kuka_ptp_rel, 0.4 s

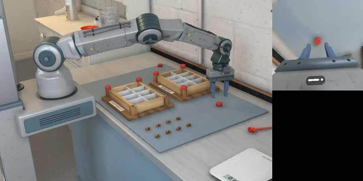R joints 34 74 37 50 -39 65 -73, 713 -234 64, 0 0 -100, -94 35 0, 46. Torso joints 547. Base. Camera -344 -1343 742, 46 80 -39, 85 -52 -5

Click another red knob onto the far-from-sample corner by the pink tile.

PTP_REL {A1 -0.02, A2 0.12, A3 -0.06, A4 -0.08, A5 0.01, A6 -0.07, A7 -0.05}
